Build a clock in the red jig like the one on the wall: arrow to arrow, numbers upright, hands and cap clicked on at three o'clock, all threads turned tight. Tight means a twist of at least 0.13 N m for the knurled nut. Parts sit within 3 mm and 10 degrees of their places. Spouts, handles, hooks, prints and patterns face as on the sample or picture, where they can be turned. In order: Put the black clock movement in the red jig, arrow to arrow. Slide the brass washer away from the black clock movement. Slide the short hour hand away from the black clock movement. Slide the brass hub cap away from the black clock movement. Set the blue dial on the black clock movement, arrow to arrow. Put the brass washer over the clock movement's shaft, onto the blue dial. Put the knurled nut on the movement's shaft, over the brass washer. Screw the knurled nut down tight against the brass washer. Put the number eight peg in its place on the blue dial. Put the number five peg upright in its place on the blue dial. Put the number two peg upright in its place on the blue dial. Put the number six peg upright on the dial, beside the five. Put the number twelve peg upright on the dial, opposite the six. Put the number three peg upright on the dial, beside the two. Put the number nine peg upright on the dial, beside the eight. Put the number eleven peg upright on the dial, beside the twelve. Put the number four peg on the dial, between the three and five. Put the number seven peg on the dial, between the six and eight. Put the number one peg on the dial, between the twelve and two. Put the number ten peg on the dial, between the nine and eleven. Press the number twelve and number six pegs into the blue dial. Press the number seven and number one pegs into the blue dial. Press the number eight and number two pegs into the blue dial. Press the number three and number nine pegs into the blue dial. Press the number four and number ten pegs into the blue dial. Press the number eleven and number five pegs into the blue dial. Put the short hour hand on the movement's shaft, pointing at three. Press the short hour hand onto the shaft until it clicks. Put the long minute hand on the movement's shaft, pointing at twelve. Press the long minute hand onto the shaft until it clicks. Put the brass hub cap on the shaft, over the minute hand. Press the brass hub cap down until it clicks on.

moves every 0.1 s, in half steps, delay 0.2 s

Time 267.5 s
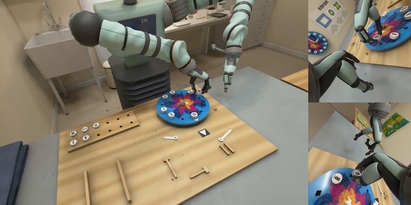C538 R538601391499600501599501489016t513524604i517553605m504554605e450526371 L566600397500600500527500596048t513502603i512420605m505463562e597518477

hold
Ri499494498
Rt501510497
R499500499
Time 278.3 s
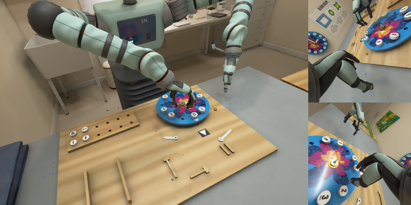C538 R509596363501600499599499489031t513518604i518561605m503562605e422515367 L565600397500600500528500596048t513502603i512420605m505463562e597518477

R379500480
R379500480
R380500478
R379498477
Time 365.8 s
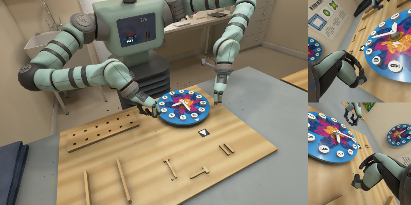C538 R486602358500600501590500456009t514524591i515555592m505537562e390559372 L549604376500600500528500596002t514473590i516452592m506463556e591523452

L396496518500500500500
L408498516
L435504512
L464516509
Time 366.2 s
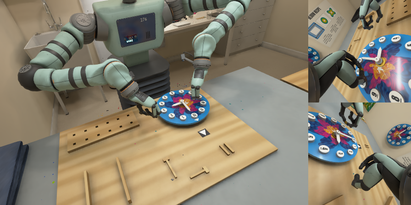C538 R486602358500600501590500456009t514524591i515555592m505537562e391559372 L525600379500600500528500596002t514473590i516452592m506463556e584524442

L487516504
hold
L500500503t501497499
hold
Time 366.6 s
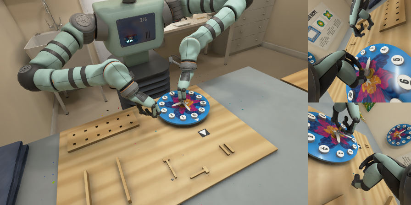C538 R486602358500600501590500456009t514524591i515555592m505537562e390559372 L518603380500600500528500596002t514473590i516452592m506463556e582528439

hold
L499500501
L499502501
L499502501
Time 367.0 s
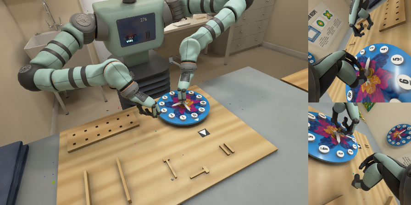C538 R486602358500600501590500456009t514524591i515555592m505537562e390559372 L518603380500600500528500596002t515473590i516452592m506463556e582528439

L500502500
L501500501
L503500503
L503502503
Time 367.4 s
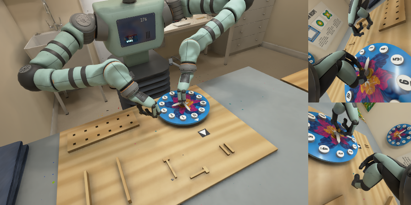C538 R486602358500600501590500456009t514524591i515555592m505537562e390559372 L518604380500600500528500596002t515473590i516452592m506463556e582529438

L500502503
L500502503
hold
hold
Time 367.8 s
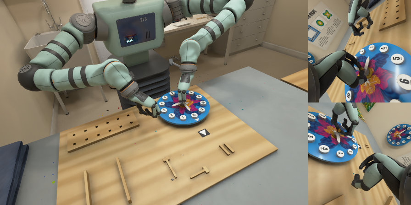C538 R486602358500600501590500456009t514524591i515555592m505537562e390559372 L518604380500600500528500596002t515472590i516452592m506463556e582529438

hold
Lt501499500i500502499
Lt500499500i500501500
Lt500501500i500499500
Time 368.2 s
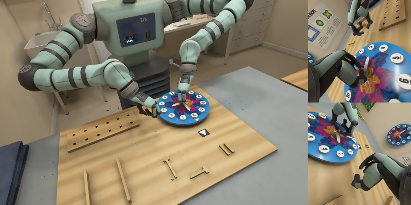C538 R486602358500600501590500456009t514524591i515555592m505537562e390559372 L518605380500600500528500596002t515473590i516452592m506463556e582529438

Lt500502500i500498500
Lt500503500i500497500
Lt500503500i500497500
Lt499504500i499494500m500500502
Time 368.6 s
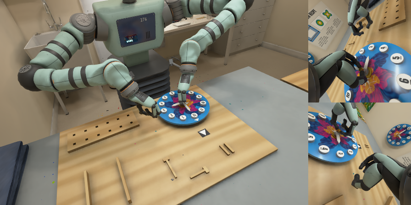C538 R486602358500600501590500456009t514524591i515555592m505537562e390559372 L518605380500600500528500596005t515474591i516451592m506463556e582529439

Lt499501500m500500504
Lm500500505
Lt500499500
L499494501m500500502
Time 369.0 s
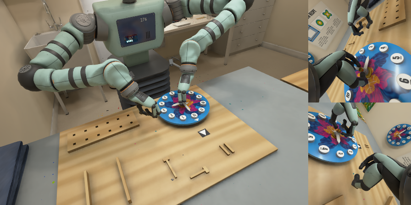C538 R486602358500600501590500456009t514524591i515555592m505537562e390559372 L518605380500600500528500596011t514477591i515445592m506463559e582529438

L499486501m500500501
L500480503e496480498
L500480503
L500484503m500500501
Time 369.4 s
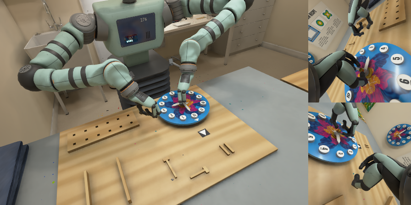C538 R486602358500600501590500456009t514524591i515555592m505537562e390559372 L518603380500600500528500596010t514477591i515444592m506463562e582527439

hold
hold
hold
hold
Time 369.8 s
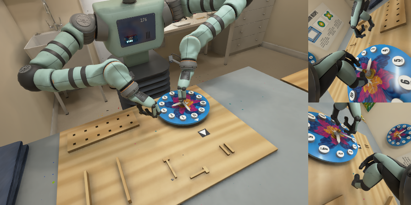C538 R486602358500600501590500456009t514524591i515555592m505537562e390559372 L518601380500600500528500596010t514477591i515444592m506464562e582525439

L499498501t500498500i500503500
Lt500495500i500505500
L500500503i500505500
Li500505500
L500500503i501505500
Lt500499500i501505500
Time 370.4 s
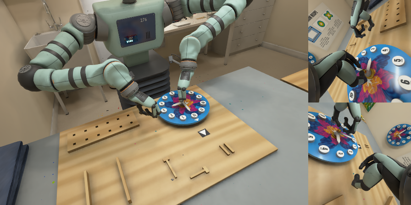C538 R486602358500600501590500456009t514524591i515555592m505537562e390559372 L518601380500600500528500596004t514473591i515449592m506464562e582525439

Lt500498500i501505500
L499500501t500497500i500505499
L499504501t500496500
L500508503t500496500
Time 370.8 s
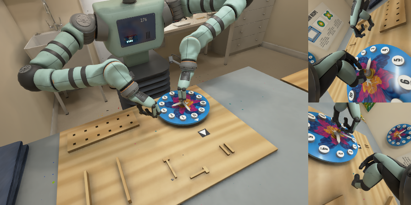C538 R486602358500600501590500456009t514524591i515555592m505537562e390559372 L518602380500600500528500596000t515470591i516456592m506464562e582526439

L500512503t500496500i500501500
L500516503t500496500
L500522503
L503528503
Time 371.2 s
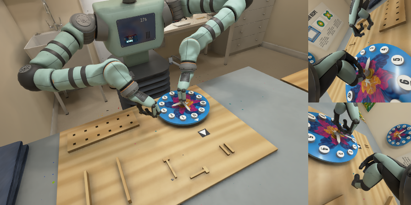C538 R485602359500600501590500456009t514524591i515555592m505537562e390559372 L518603380500600499528501596000t514466590i516457591m506464562e582527438

hold
L503526500
hold
Lt501500500i500501500
R501496499t500497500i499503500 L504522502t501496499i500504499m500500499
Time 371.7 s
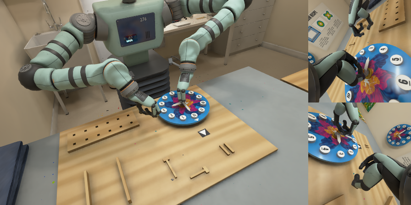C538 R485602359500600500590500456009t514524591i515555592m505537562e391559372 L518604380500600499528501596000t514466588i516457590m506463563e582528438

R501484499t499491500i498508500 L504506502t500502502i499497501
R500470500t499489500i498513500 L510486505t499512504i498485503
R491454503t498490501 L532466514t498521503i497477503m499500500
R481442509t498494500 L557452529t497520501i497480501
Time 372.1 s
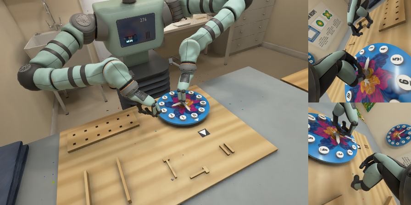C538 R486600358500600501590500456020t514517591i514562592m505537562e391557371 L519603380500600500528500596000t514469589i516453590m506463562e582527439

R473444515 L579452540t498513500i498488500m500500501
R468452513 L594460544t500506500
R473466509t501499500e489484505 L601466543t501502500i500498500e534462594
R481478507e486482505 L601468540
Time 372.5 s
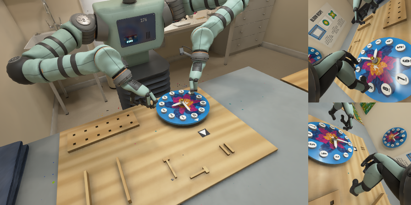C538 R480589360500600500590500456028t512511591i513568592m505537562e385549372 L535594387500600499528501596028t512489591i513433592m505463562e592519456

R490490504500500500500 L591468535
L577472532
L556480524
L536486515
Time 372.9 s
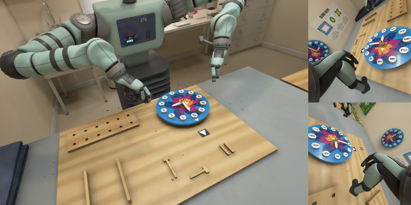C538 R478586361500600500590500456029t513511591i513568592m505537562e383546373 L553588394500600499528501596029t513489591i513432592m505463563e595514472

L517492509
hold
L499498501
hold
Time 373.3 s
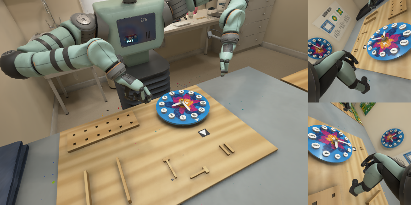C538 R478586361500600500590500456029t513511591i513568592m505537562e383546373 L560586397500600500528500596029t513489591i513432592m505463563e596513480

hold
hold
hold
hold
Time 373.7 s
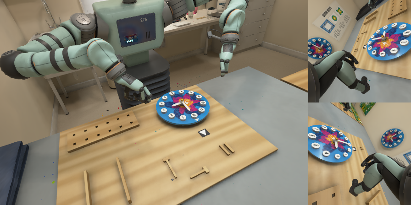C538 R478586361500600500590500456029t513511591i513568592m505537562e383546373 L560586397500600500528500596029t513489591i513432592m505463563e596513480

hold
hold
hold
hold
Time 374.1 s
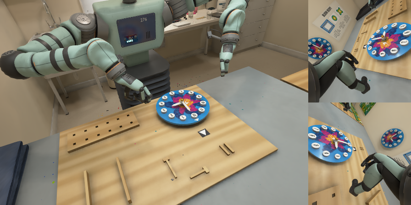C538 R478586361500600500590500456029t513511591i513568592m505537562e383546373 L560586397500600500528500596029t513489591i513432592m505463563e596513480

done
